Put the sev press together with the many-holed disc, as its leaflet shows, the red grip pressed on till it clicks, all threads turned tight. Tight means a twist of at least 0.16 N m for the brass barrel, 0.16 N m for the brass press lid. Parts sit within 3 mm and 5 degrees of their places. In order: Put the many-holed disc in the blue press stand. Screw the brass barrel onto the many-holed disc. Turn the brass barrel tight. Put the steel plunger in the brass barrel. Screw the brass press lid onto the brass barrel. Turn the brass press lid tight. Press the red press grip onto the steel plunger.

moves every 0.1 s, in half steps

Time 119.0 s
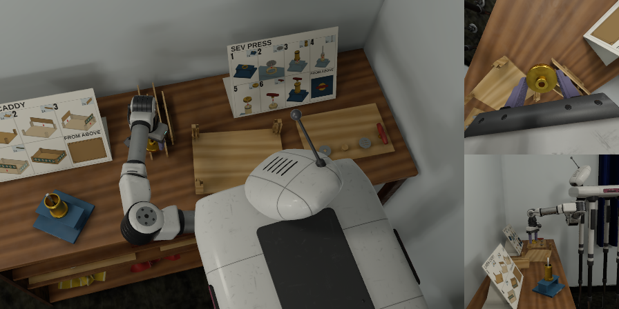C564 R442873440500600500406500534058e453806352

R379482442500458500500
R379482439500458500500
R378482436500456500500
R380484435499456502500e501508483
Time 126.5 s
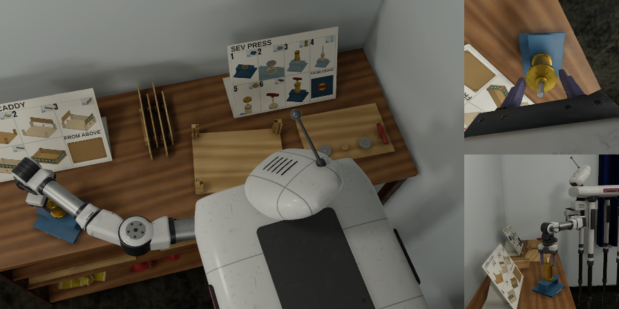C564 R367887394500600500488500401068e447832352

R500500500500430500500
R500500500498406499500
R500500500498392499500
R500500500498388499500
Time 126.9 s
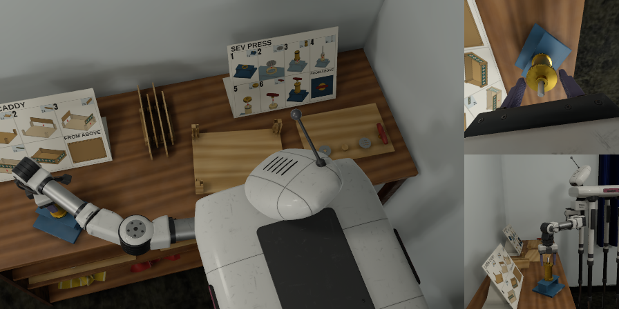C564 R367887394500600500550500413068e447831352

R500500500500388500500
R500500500500388500500
R500500500501388498500
R500500500501386498500
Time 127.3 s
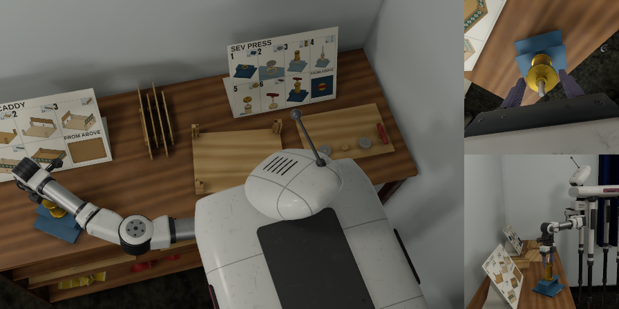C564 R367887394500600500596500473068e447830352

R500500500500386500500
R500500500498388499500
R500500500498388499500
R502500501500388500500
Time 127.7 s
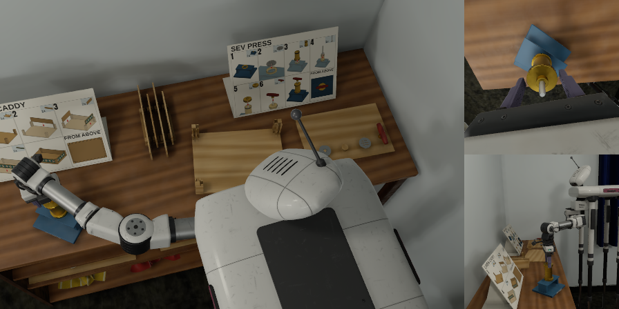C564 R367887394500600500592500540068e447830352

R502500501500388500500
R500500500500388500500
R498500499498388499500
R500500500498388499500
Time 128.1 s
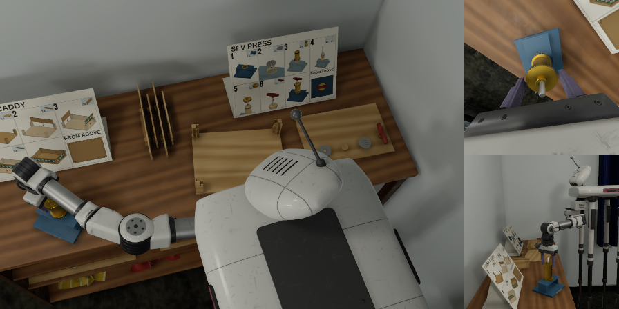C564 R367887394500600500529500596068e447829352

R500500500501388498500
R500500500500388500500
R500500500500386500500
R502500501498386499500
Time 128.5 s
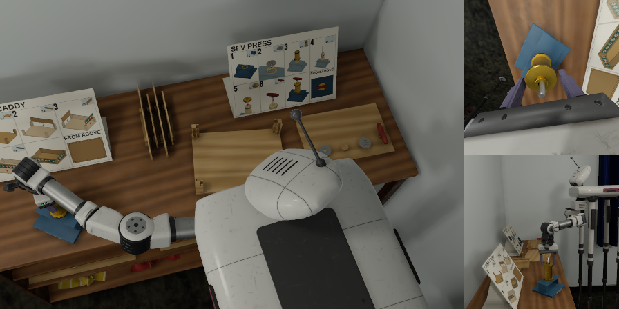C564 R367887394500600500453500588068e447827352

R500500500500388497500
R500500500498388499500
R500500500500388500500
R500500500500388500500
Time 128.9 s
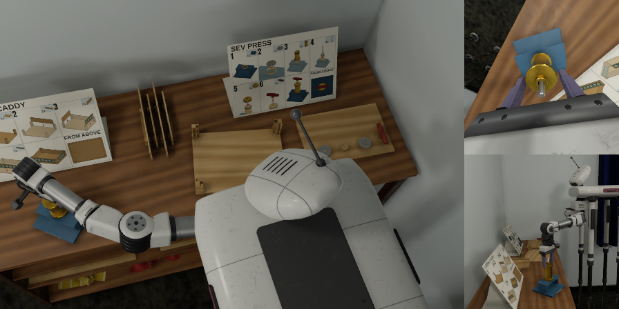C564 R367887394500600500405500530068e447826353

R500500497498388499500
R500500500498388499500
R500500500498396499500e502500501
R500500500500410500500
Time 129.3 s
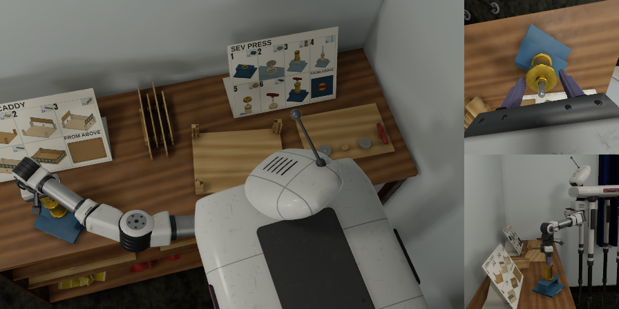C564 R367887394500600500409500458068e447825353

R500500500501444498500
R500500500500476500500
R500500500500496500500
R500500500500500500479
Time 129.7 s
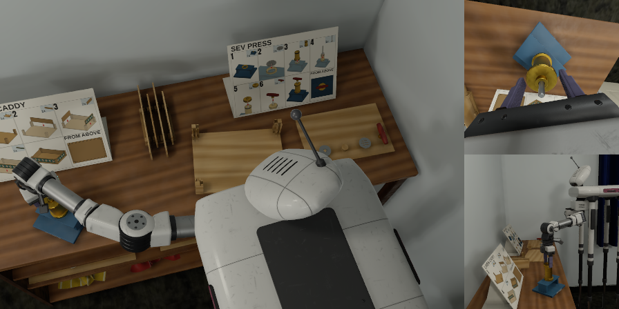C564 R367887394500600500418500443068e447825353

hold
hold
hold
hold
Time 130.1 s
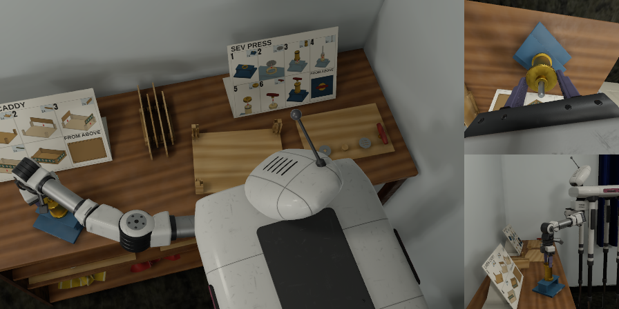C564 R367887394500600500418500443058e447825353

hold
R500500500500504500500
R500502500500518500500
R500502500500536500500
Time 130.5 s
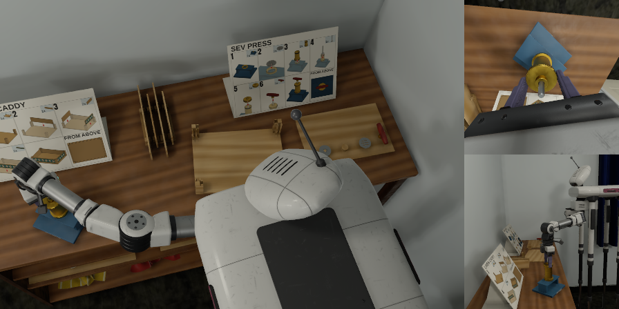C564 R367887394500600500414500449058e447825353

R500502500500568500500
R500502500502594501500
R500502500502608501500
R500502500502612501500
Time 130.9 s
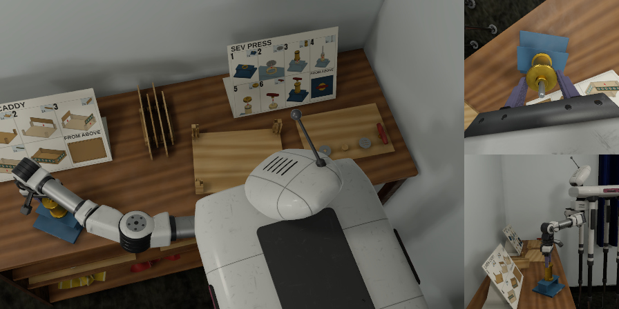C564 R367887394500600500401500511058e447826353

R500502500500614503500
R500502500500612503500
R500500500502612501500
R498500499503612503500
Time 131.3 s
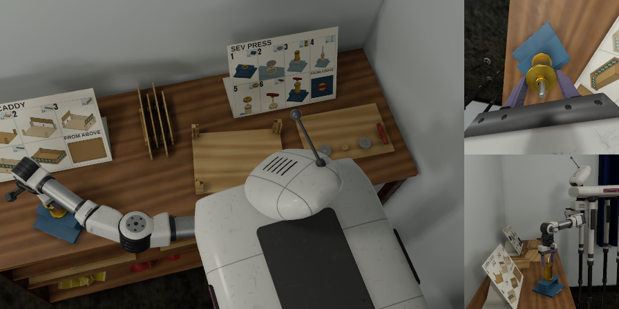C564 R367887394501600499437501577058e447828353

R498500499503614503500
R498500499503612503500
R499500502503612503500
R499500502503612503500
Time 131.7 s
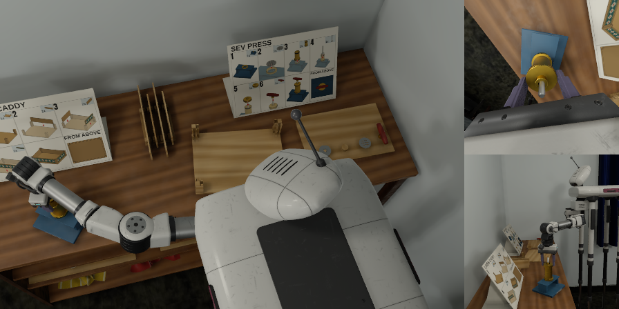C564 R367887394500600498509502600058e447829353

R499500502504612501500
R499500502504612501500
R499500502506614500500
R499500502506614500500
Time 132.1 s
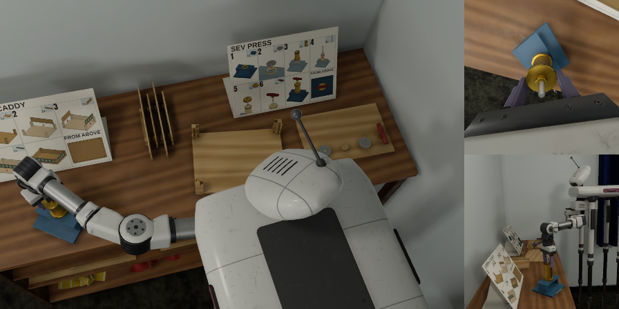C564 R367887394499600498577501564058e447829352

R499500502504612498500
R499498502504612498500
R499498502501612498500
R499498502501612498500
